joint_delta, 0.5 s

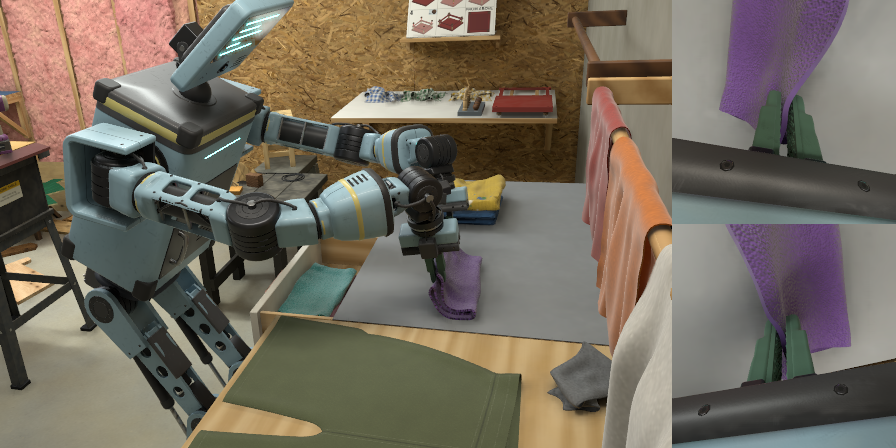R joints 105 15 -70 55 77 -83 -59, 676 -101 909, 12 23 -97, 99 8 15, 6. L joints 101 11 -64 58 68 -86 -45, 667 64 908, 16 -21 -96, -99 -7 -14, 8. Torso joints 407. Base. Camera 895 -1268 1512, -32 87 -38, 94 32 -7

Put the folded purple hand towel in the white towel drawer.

R520530519600520434572498 L512543523613524426568499
